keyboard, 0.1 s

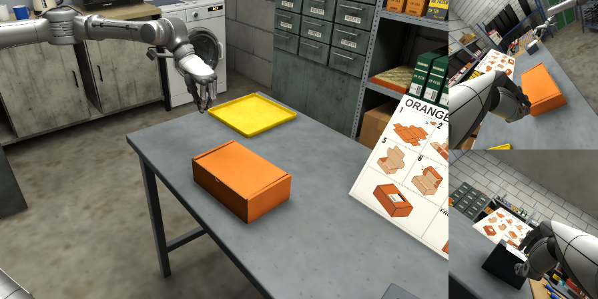R 247 586 284, 53 64 55, 44 -77 47, 30, tips 15 28 134, 25 74 136, 7 74 135, -11 43 71. L -76 473 950, 7 100 -6, -75 9 65, 0, tips 18 -45 134, 26 -55 136, 7 -53 134, -11 -45 65. Base. Camera 667, -1 55 84, 100 3 0

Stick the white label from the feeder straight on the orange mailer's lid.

R> d2 w2
